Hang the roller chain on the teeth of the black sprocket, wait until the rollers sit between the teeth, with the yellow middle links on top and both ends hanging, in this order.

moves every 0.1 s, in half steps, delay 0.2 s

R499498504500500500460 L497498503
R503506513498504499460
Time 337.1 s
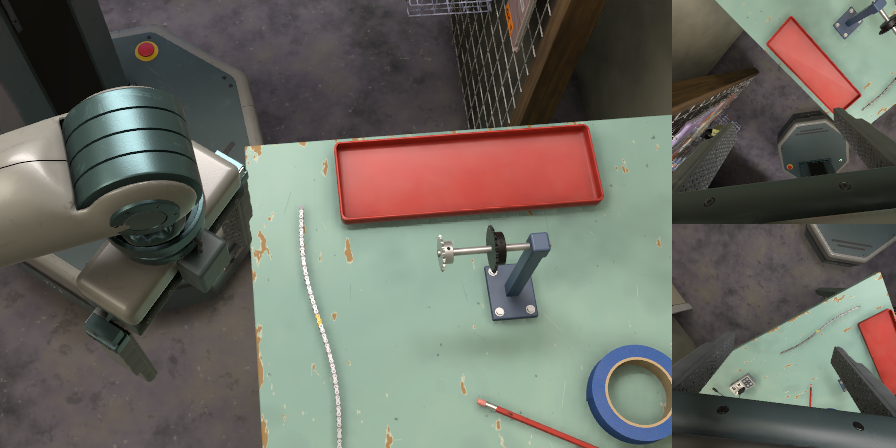C567 R472691310500600500553500585128e389637296 L553687406500600500447500415128e548632490

R510520529497508495460
R518540551493516489460 L500498503
R528558571490522487460
R532572585488528486477
R535578590487530484500e552508503
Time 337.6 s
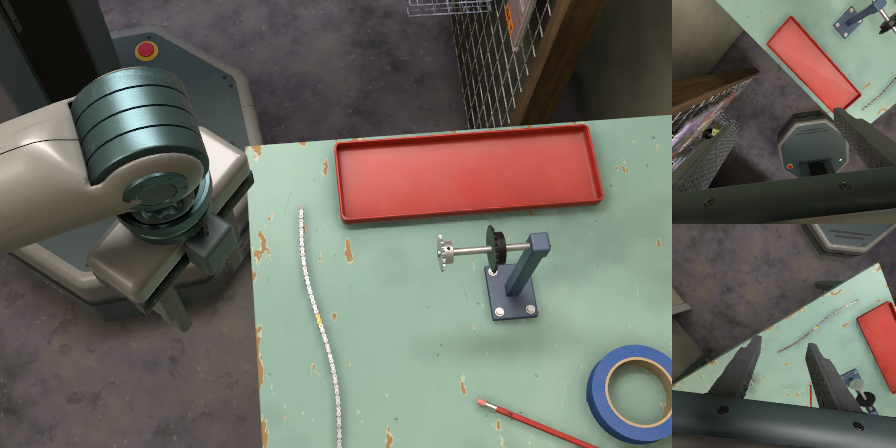C567 R474696315504600497558500581048e390638296 L553687406500600500447500415128e548632490

R534580589485532483500
R532580588485532483500
R531580586485532483500
R530582583484534485500
R530582581481534485500
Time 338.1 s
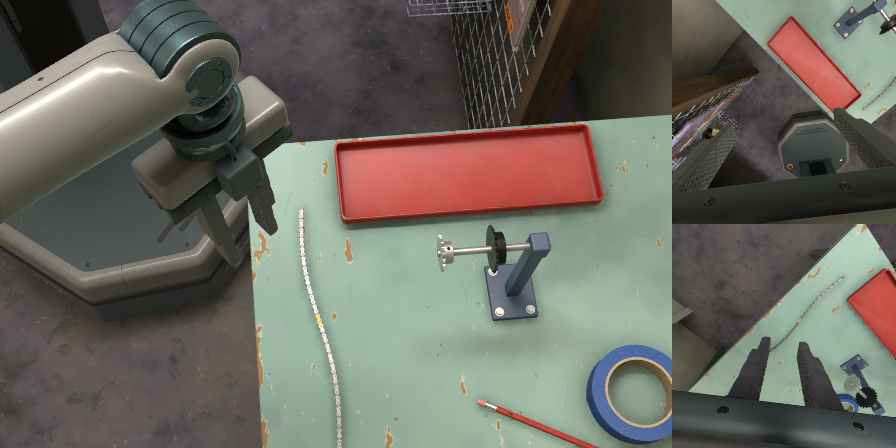C567 R482714334513598483576501565036e402640297 L553687406500600500447500415128e548632490

R530584578480534487500e644528551
R527584575480536487500
R523584570479536488500
R518584563478536490500
R516584557476536491500
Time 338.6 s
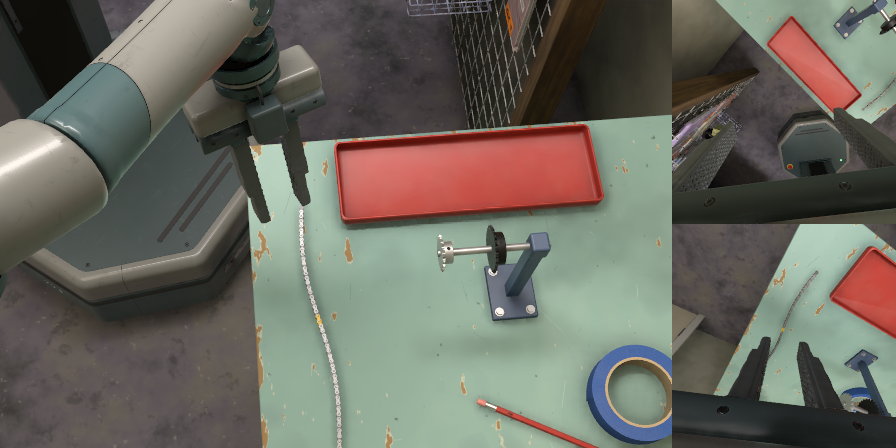C567 R489733351516592465591501542036e431646305 L553687406500600500447500415128e548632490

R512582548476536491500
R510580542475536493500e603568593
R506572531477532494500e588548594
R502564520478530495500e570538582
R500550510484524497500
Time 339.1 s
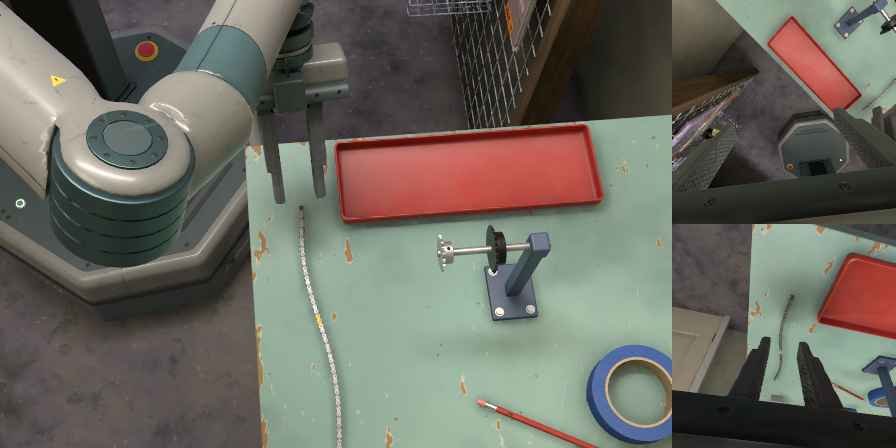C567 R493752363508583445599501515036e460661324 L553687406500600500447500415128e548632490

R496534505488516498500
R497518500494508498500
R496506499498504499500
hold
hold
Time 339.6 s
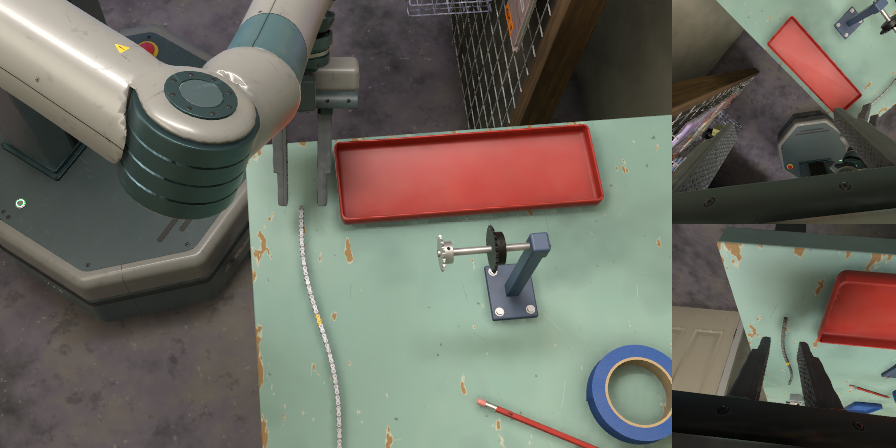C567 R493762364500576435600500500036e471669337 L553687406500600500447500415128e548633490

hold
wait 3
R496498499
hold
hold
hold
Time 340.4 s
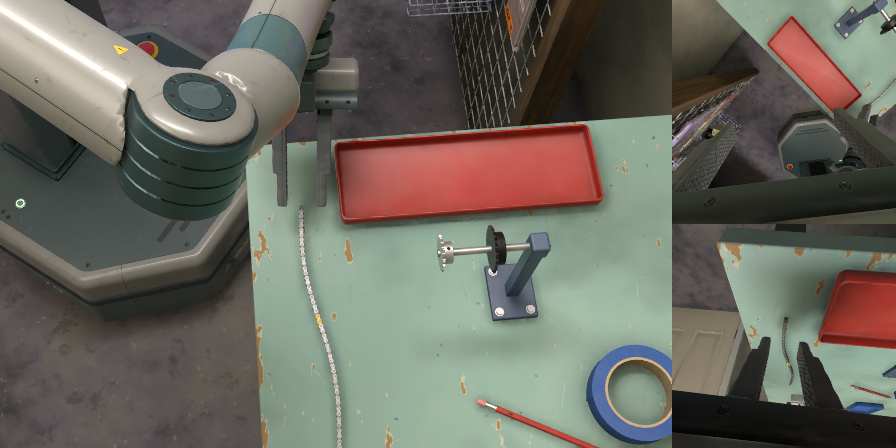C567 R493761364500577436600500500036e471669337 L553687406500600500447500415128e548633490

R498512493500498500491
R497528487
R497540487500498500500
R498540490500498500500
R499532494
R497522497
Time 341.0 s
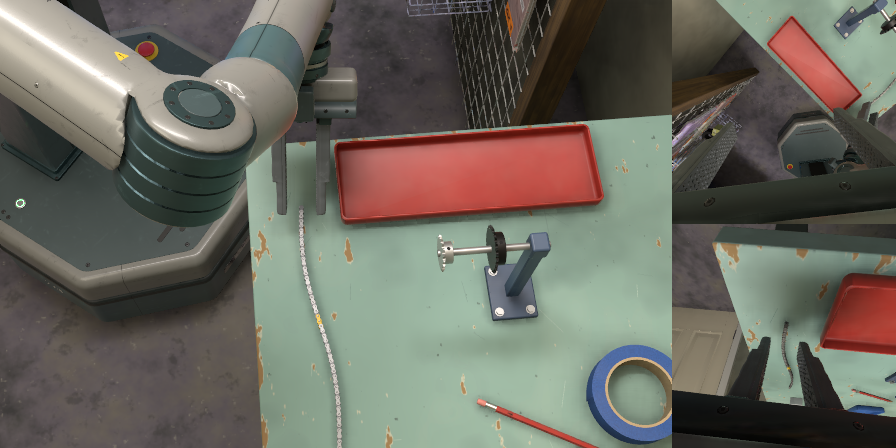C567 R493766363500577436600500501036e470671336 L553687406500600500447500415128e548633490

hold
hold
hold
hold
hold
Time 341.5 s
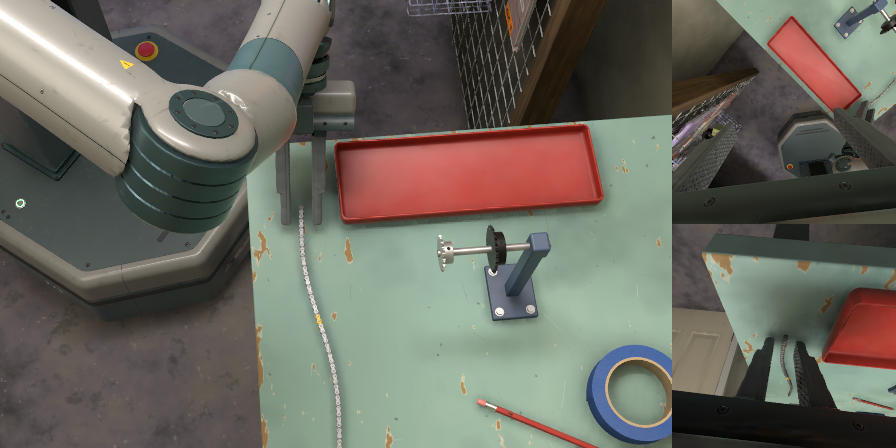C567 R493770362501576436600500501027e470675337 L553687406500600500447500415128e548633490

R498500499500500500473
hold
hold
hold
hold
hold
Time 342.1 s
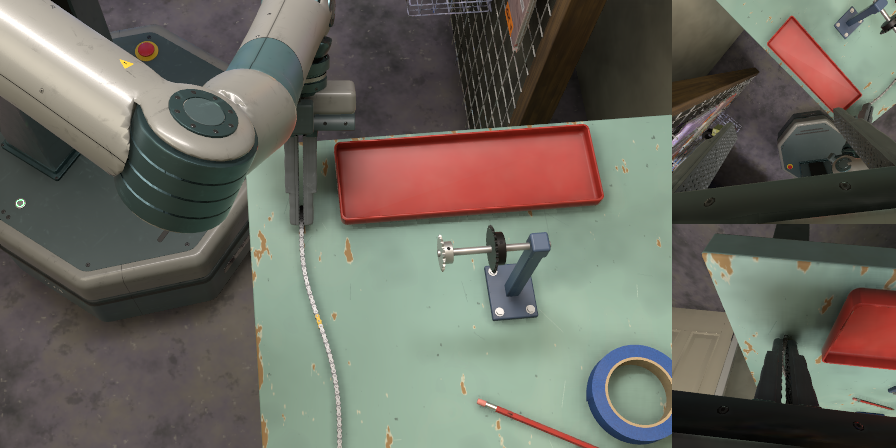C567 R493770362501576436600500501005e470675337 L553687406500600500447500415128e548633490

R503482500507500501500
R506462499514500501500
R511430499526504503500
R511408499533508504500
R515394497539514503500
R512392494540518504500
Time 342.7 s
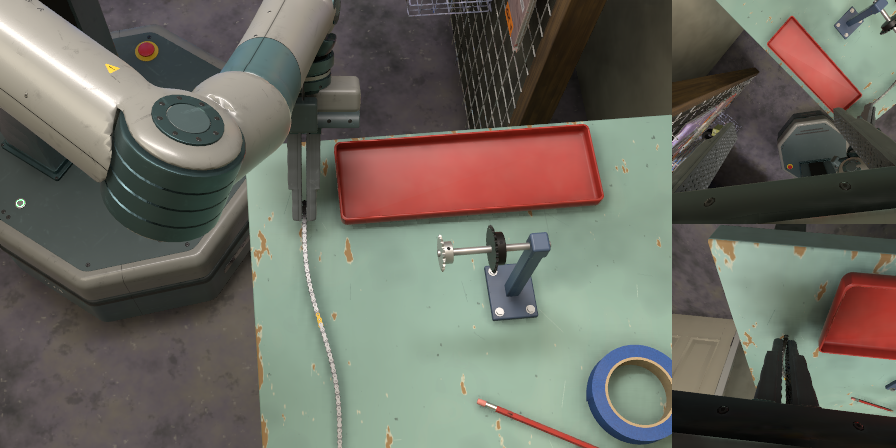C567 R494765362500581442600501501005e467669332 L553687406500600500447500415128e548633490

R511396493539520503500
R508402493536524503500
R508410493534526502500e444460458
R505416494534528502500
R506420492533530501500
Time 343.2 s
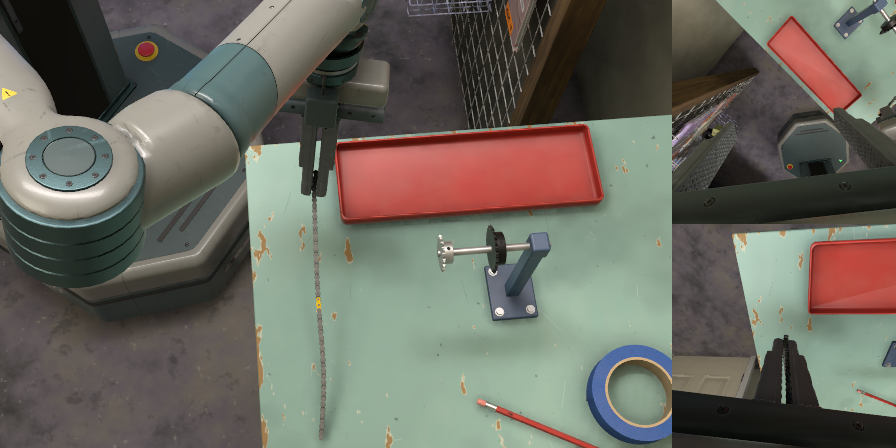C567 R497742361492595469599505488005e452655317 L553687406500600500447500415128e548633490

R506424492530532501500
R508428491528532500500
R508432491528532500500
R509438492528534500500
R509440492527534499500
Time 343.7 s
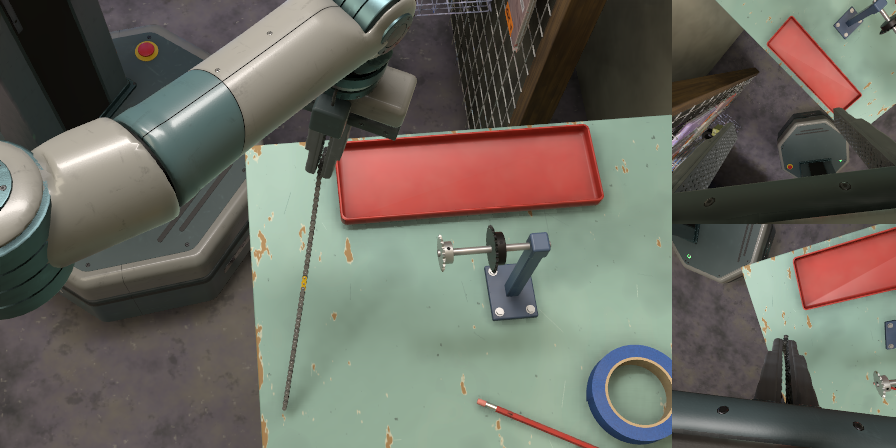C567 R499724359487599497594511467005e440649310 L553687406500600500447500415128e548633490

R512444492527534499500
R513446493525536497500
R513452493525536497500
R515454494525536497500
R518456494524536496500e473502486
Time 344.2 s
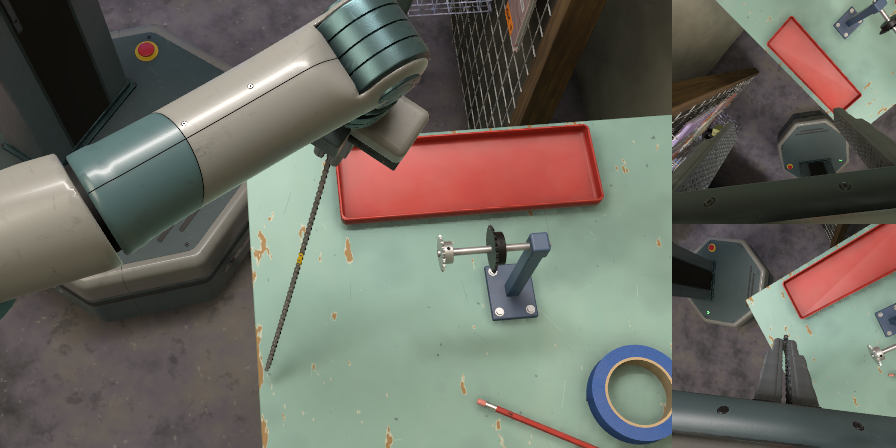C567 R502711357491597521582519447005e431649305 L553687406500600500447500415128e548633490

R521458493524536496500e470500486
R523460493522536495500
R525464494523536493500
R527466496522536492500
R529468495523536490500
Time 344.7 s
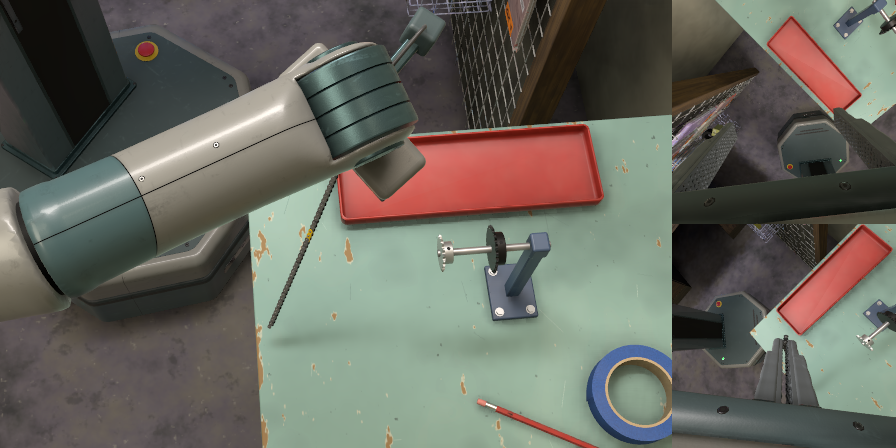C567 R506702355503592540565529430005e424649301 L553687406500600500447500415128e548632490

R532468495523536490500
R535472495522536489500
R539474496522538489500
R541476497520538488500
R544478497520538488500
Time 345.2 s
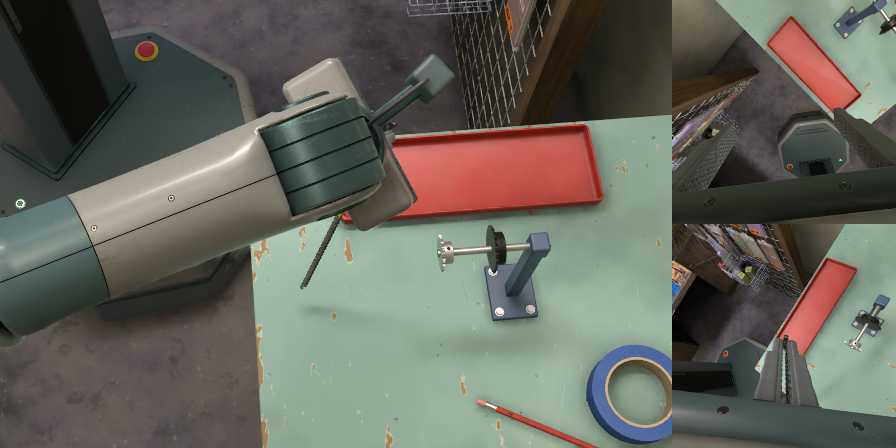C567 R514695353522582552546538420005e417652298 L553687406500600500447500415128e548632490

R548480498518536487500
R551482497518536487500
R555484498518536484500
R557486500518534484500
R557490500515532484500
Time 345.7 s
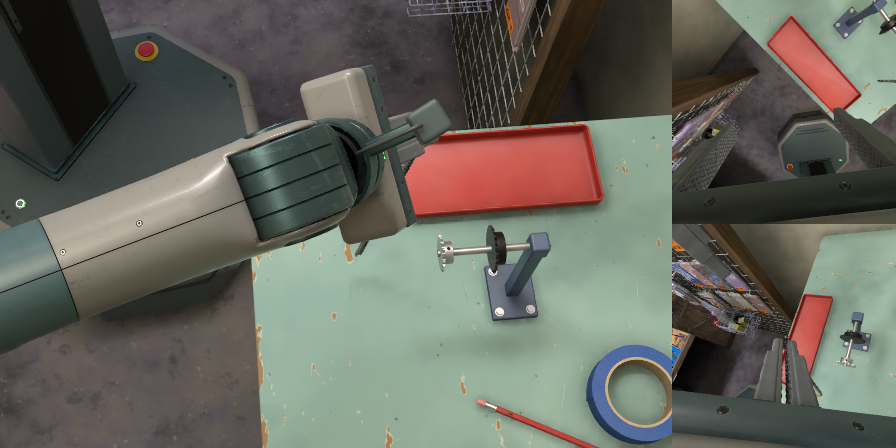C567 R524691352545571554527547416005e412655296 L553687406500600500447500415128e548632490

R552492499513530484500
R548494500510526488500e510500503
R541496500509520489500e510498503
R533496501506516492500e515502504
R523498500503512493500e509504502
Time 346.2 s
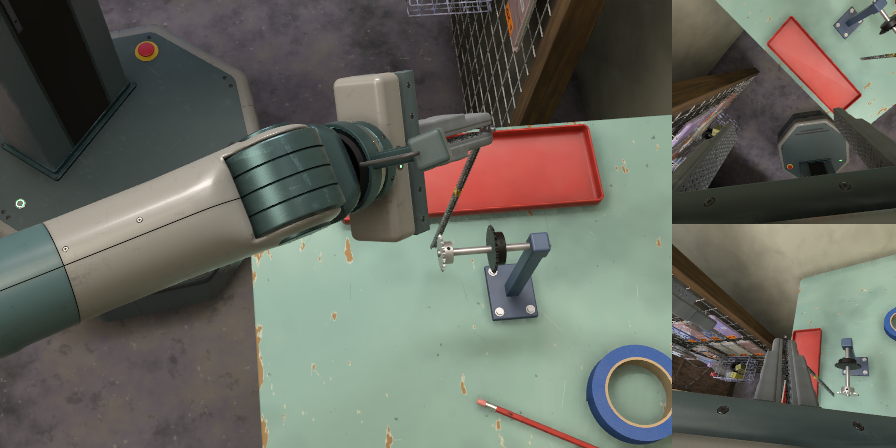C567 R537689351565559548512555417005e411658296 L553687406500600500447500415128e548632490

R513498503e510500503
R506498502e504504501
R500498503501502498500e504506501
Re504504501
hold
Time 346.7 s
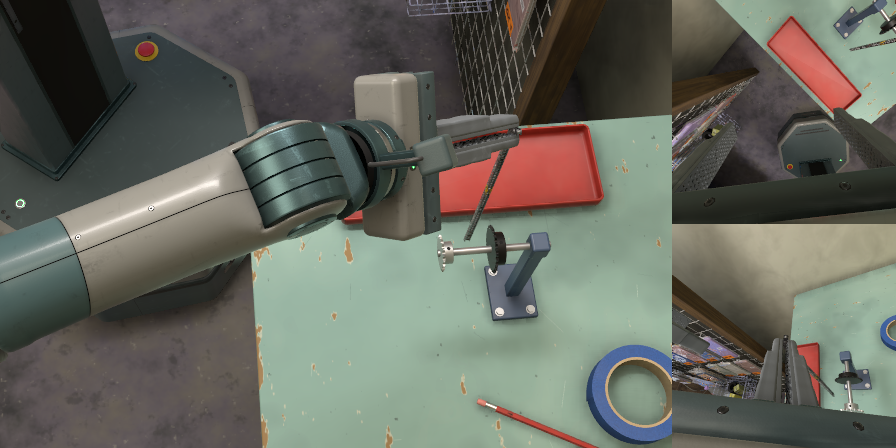C567 R542689351571554545508557418005e412657296 L553687406500600500447500415128e548633490

hold
hold
hold
R499496504
hold
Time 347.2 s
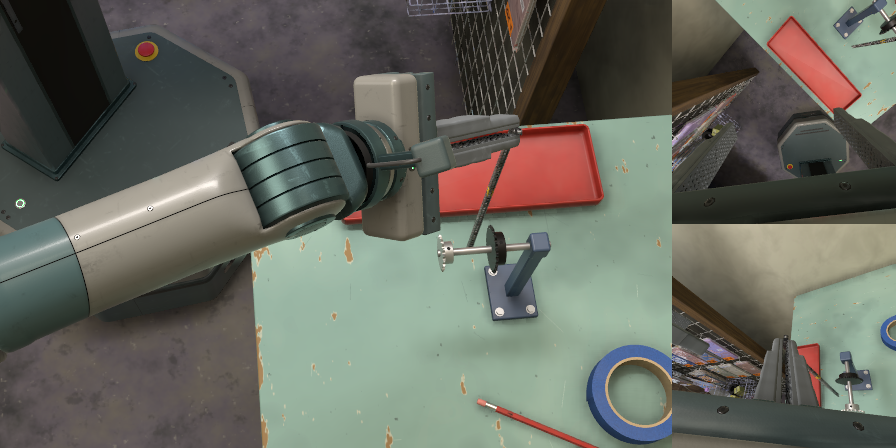C567 R542689351572553544508557419005e412657296 L553687406500600500447500415128e548632490

hold
hold
R501498498499498502500
R503498493
R504498483
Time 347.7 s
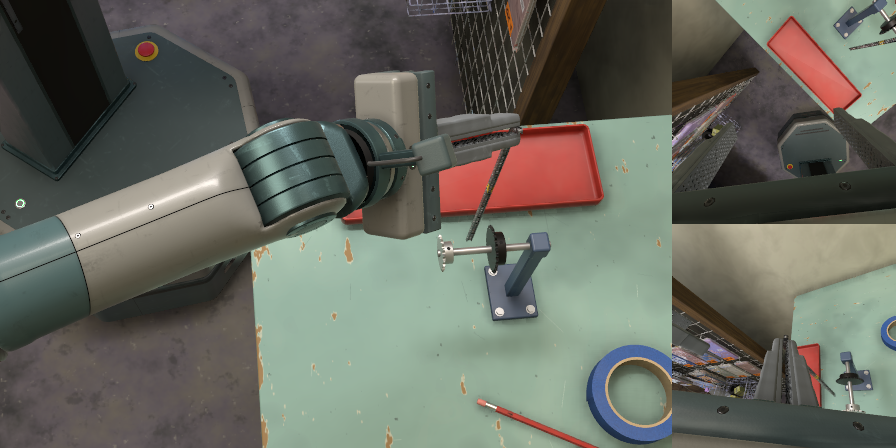C567 R542689351572553544508557419005e412657296 L553687406500600500447500415128e548632490

R503498471
R503498458
R503500448
R504506434
R507510424
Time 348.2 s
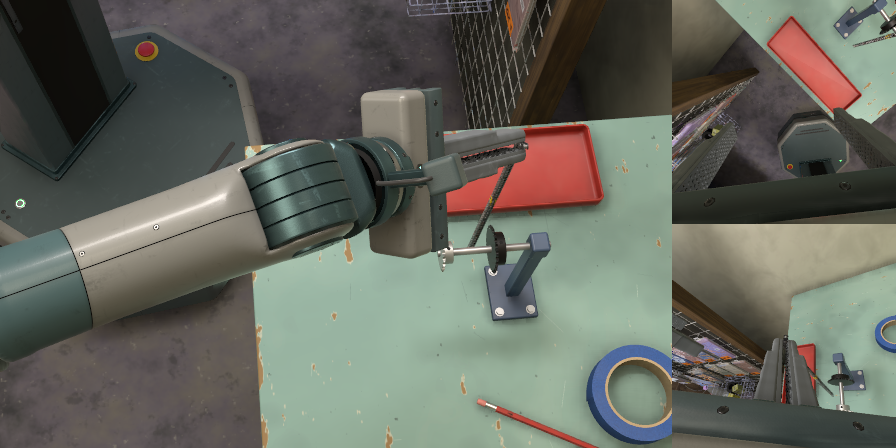C567 R543689346571554545508557418005e412658296 L553687406500600500447500415128e548632490

R507522411
R508534404
R509556402
R510576408
R507596424
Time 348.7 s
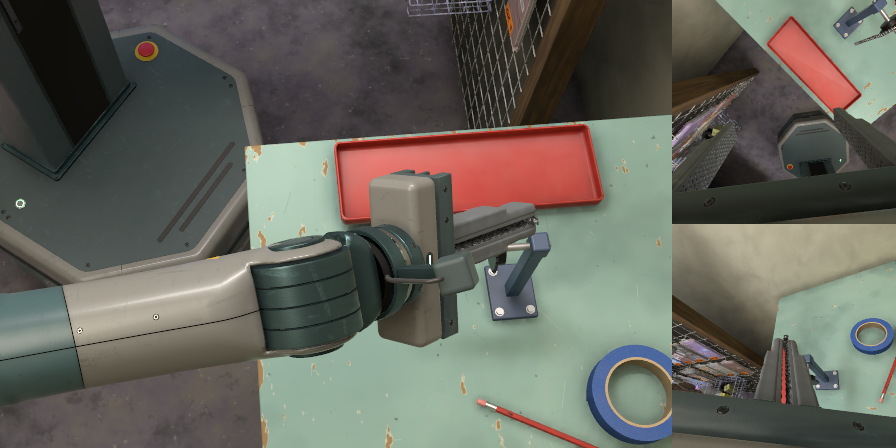C567 R545693328571554545508557418005e412665296 L553687406500600500447500415128e548632490

R505610440
R503620464
R500626487
R498626509e510560513
R496620525e507558513
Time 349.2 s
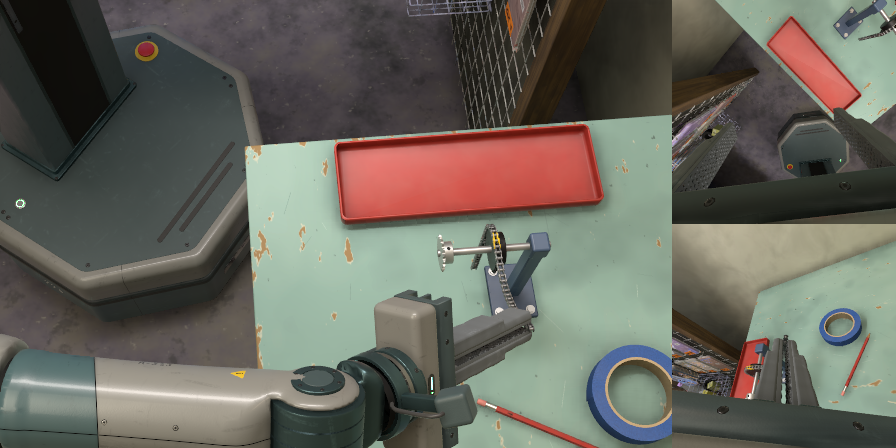C567 R547714311571554545508557419005e415678297 L553687406500600500447500415128e548632490

R493606541
R493592553
R493570556
R493550553
R495530542
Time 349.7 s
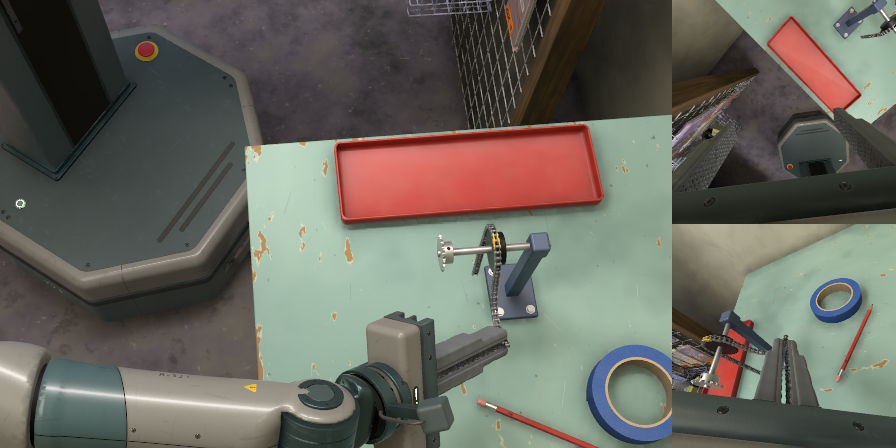C567 R546741316571554545508557418005e414691300 L553687406500600500447500415128e548632490

R496516530
R496506517
R498502509
hold
hold
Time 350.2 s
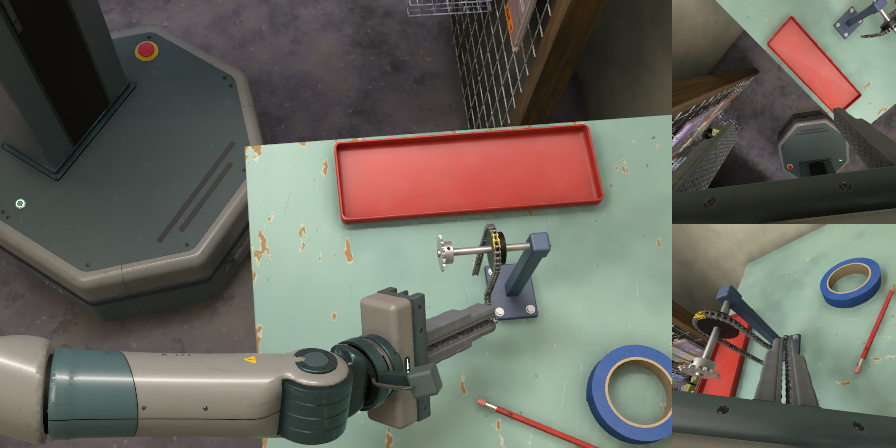C567 R545748325571554545508557418005e413695300 L553687406500600500447500415128e548632490

hold
R499496502500500500520
hold
hold
hold
